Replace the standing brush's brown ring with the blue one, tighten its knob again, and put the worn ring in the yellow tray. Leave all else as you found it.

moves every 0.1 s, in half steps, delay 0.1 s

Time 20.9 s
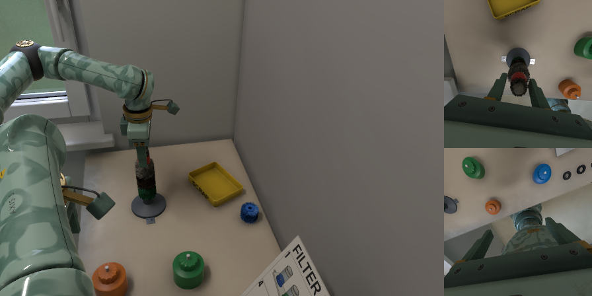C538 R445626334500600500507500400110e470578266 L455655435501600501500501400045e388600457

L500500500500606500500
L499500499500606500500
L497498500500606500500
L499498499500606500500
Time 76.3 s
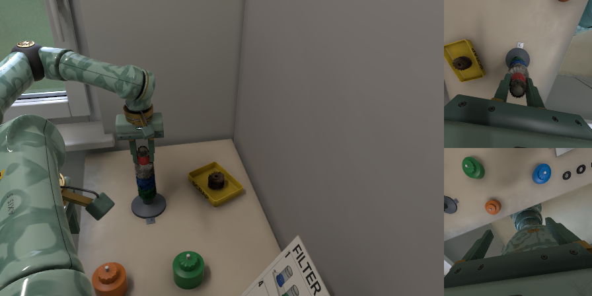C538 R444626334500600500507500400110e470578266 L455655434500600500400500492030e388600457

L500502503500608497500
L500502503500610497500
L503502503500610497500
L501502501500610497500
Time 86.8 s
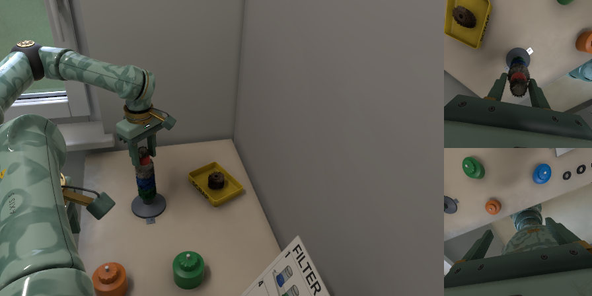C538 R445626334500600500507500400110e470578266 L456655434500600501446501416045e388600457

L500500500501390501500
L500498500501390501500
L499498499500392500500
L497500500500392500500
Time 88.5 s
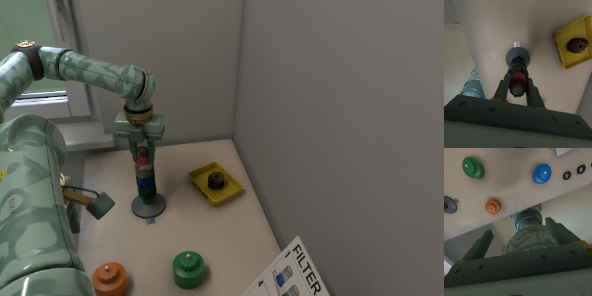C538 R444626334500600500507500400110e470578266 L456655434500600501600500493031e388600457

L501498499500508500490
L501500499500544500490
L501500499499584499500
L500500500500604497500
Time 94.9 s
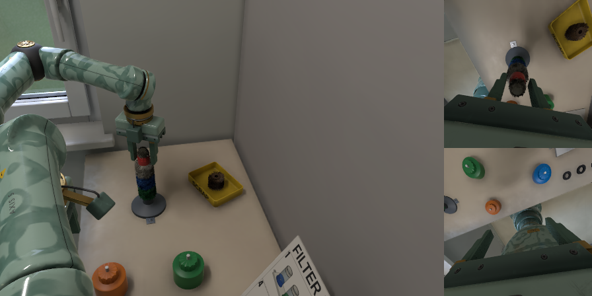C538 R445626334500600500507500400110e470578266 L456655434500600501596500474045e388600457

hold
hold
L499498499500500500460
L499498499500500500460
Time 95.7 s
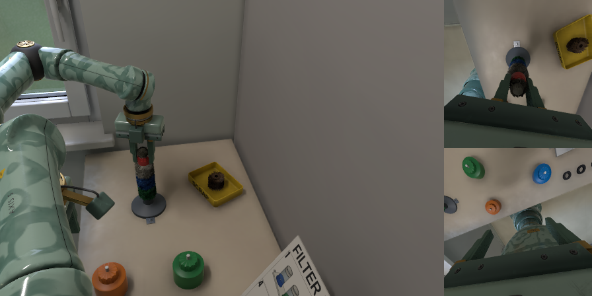C538 R444626334500600500507500400110e470578266 L456655434500600501600500493030e388600457

L500498500500598500500
L500498500500610497500
L500498500500612497500
L501498499500610497500
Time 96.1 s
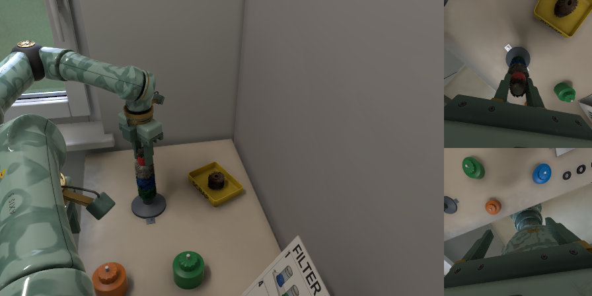C538 R445626334500600500507500400110e470578266 L456655434499600501571501430030e388600457

L501498499500608497500
L501498499499608499500
L501498499499610499500
L501498499499612499500
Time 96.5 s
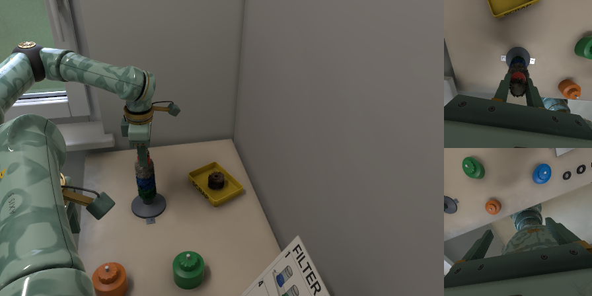C538 R445626334500600500507500400110e470578266 L456655434499600502510502401030e388601457

L500498500497610497500
L500498500497610497500
L500498500499608499500
L500498500499610499500
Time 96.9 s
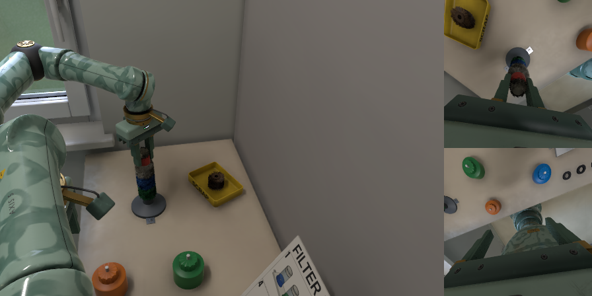C538 R445626334500600500507500400110e470578266 L456655434500600501428501430030e388600457

L500498500499610499500
L500498500499610499500
L500498500499610499500
L500498500499610499500
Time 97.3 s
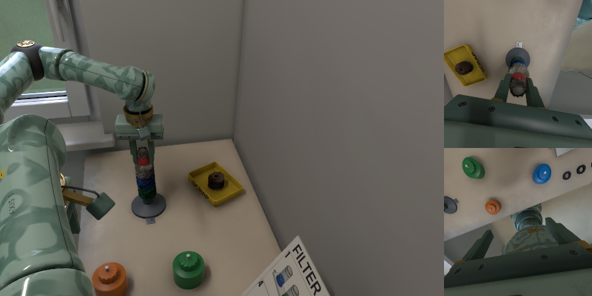C538 R445626334500600500507500400110e470578266 L456655434500600501400500502030e388600457

L500498500499610499500
L500500500499608499500
L500500500499610499500
L500500500499610499500
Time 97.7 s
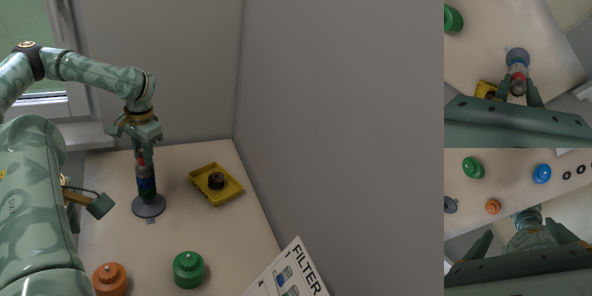C538 R445626334500600500507500400110e470578266 L456655434499600501432498573030e388600457

L500500500499602499500
L500500500499588499500
L500500500499570499500
L500500500499552499500
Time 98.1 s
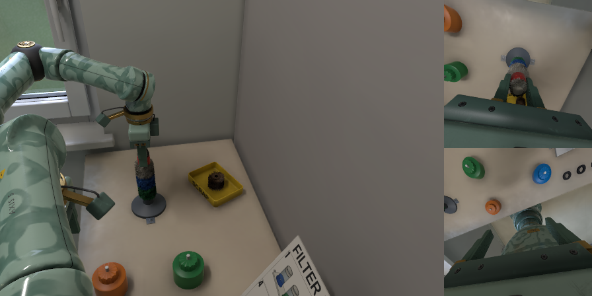C538 R445626334500600500507500400110e470578266 L456655434499600501487499599030e388600457

L500500500500536500500
hold
hold
hold
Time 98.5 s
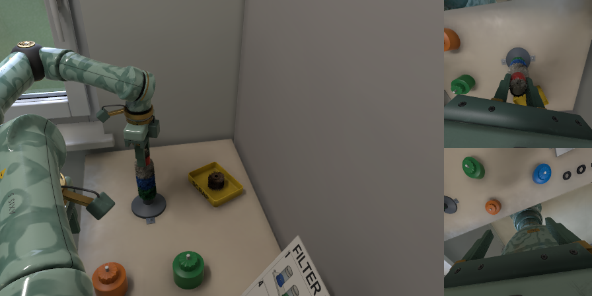C538 R445626334500600500507500400110e470578266 L456655434499600501511499599030e388600457

L500498500499528499500
L501498499499546499500
L500498500500538500500
L499498499500518500500
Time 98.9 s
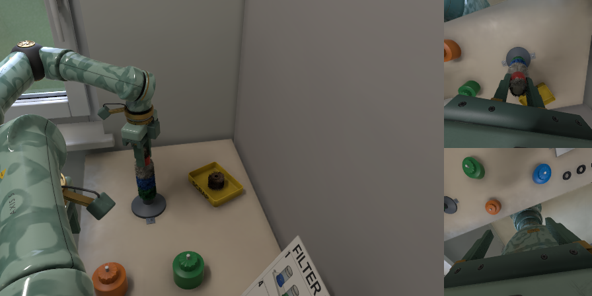C538 R445626334500600500507500400110e470578266 L456655434500600501525499597031e388600457

hold
hold
L500498500500526500500
L500498500499544499500
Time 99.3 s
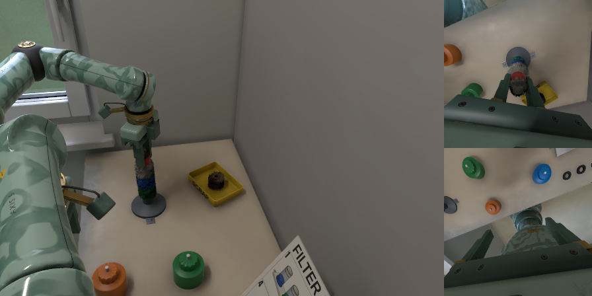C538 R445626334500600500507500400110e470578266 L456655434500600501532499595031e388600457

L500498500499536499500
L497498500500516500500
hold
hold
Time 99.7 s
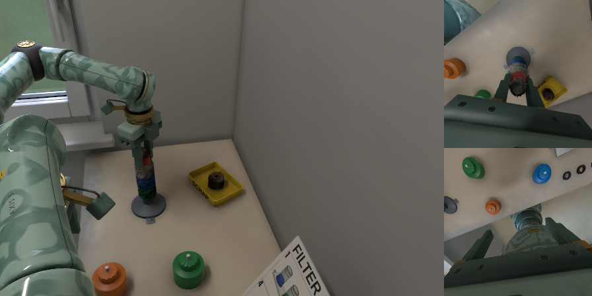C538 R445626334500600500507500400110e470578266 L456655434500600501550499587031e388600457

L499498501500542500500
L499498501500574500500
L500500500500560500500
hold
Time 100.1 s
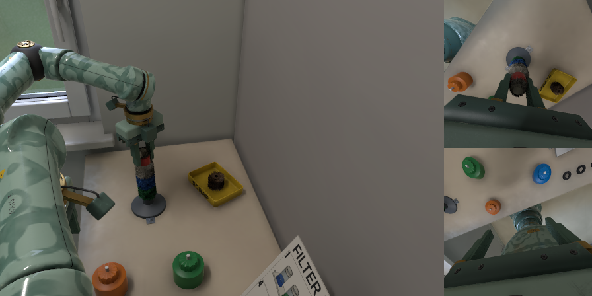C538 R445626334500600500507500400110e470578266 L456655434500600501573500568031e388600457

hold
hold
L500500500500506500540
hold
hold
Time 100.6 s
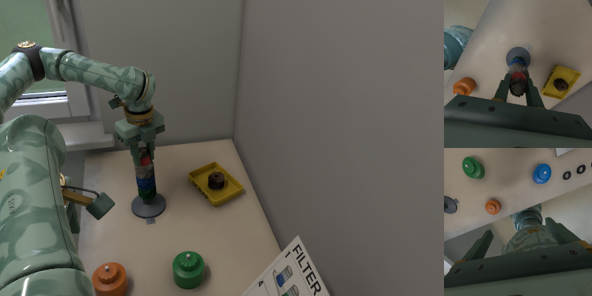C538 R445626334500600500507500400110e470578266 L456655434499600501576500565039e388601457

hold
L499484499
L500460500
L500434500
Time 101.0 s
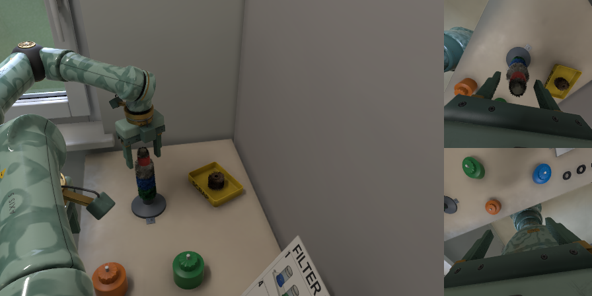C538 R445626334500600500507500400110e470578266 L456655434499600501578500563070e388601457

L499416499
L499418499
L500436500
L501460501500500500500
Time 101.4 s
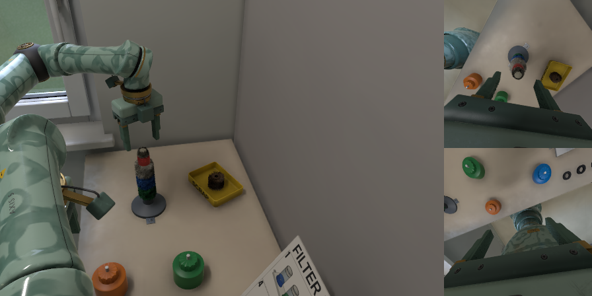C538 R445626334500600500507500400110e470578266 L456639434500600501577499563070e390602457

L500484500
hold
hold
hold
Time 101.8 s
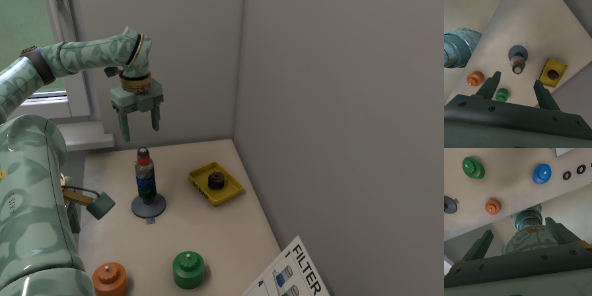C538 R445626334500600500507500400110e470578266 L456634434500600501577500563070e392603457

hold
hold
hold
hold
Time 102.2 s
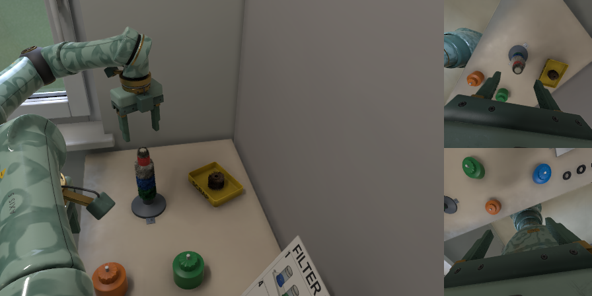C538 R445626334500600500507500400110e470578266 L456634434500600501577500563070e392603457

hold
hold
hold
hold
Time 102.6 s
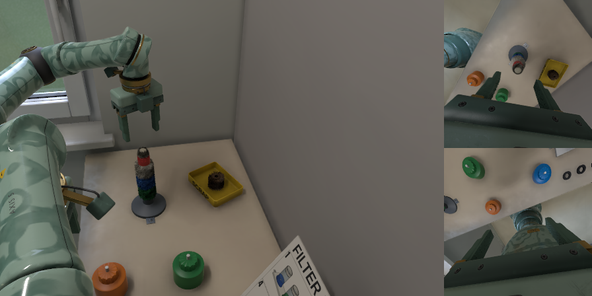C538 R445626334500600500507500400110e470578266 L456634434500600501577500563070e392603457

done
